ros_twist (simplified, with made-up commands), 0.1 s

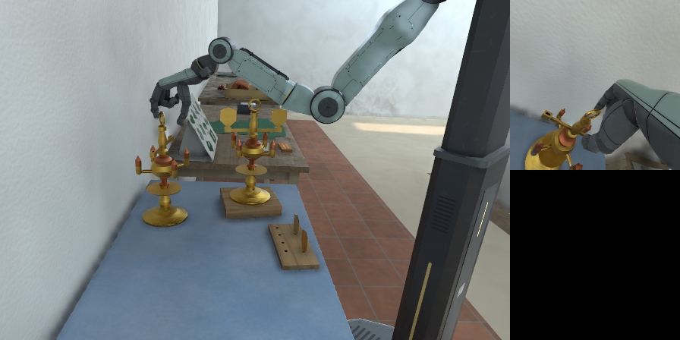R 611 469 346, 14 11 -98, 79 59 18, 36, tips 20 18 149, 20 94 150, 8 53 89, -14 48 80. Base. Camera -374 1058 602, 66 -66 -35, -69 -72 5

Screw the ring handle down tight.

twist: {linear: {x: -0.041, y: -0.078, z: 0.000}, angular: {x: -0.03, y: 0.02, z: 0.20}}
gripper: {position: 0.036}
thumb: {thumb_x: 0.000, thumb_y: 0.000, thumb_z: 0.000}
index: {index_x: 0.000, index_y: 0.000, index_z: 0.000}
middle: {middle_x: 0.000, middle_y: 0.000, middle_z: 0.000}
ring: {ring_x: 0.000, ring_y: 0.000, ring_z: 0.000}
cmd_vel: {linear: {x: 0.000, y: 0.000}, angular: {z: 0.00}}
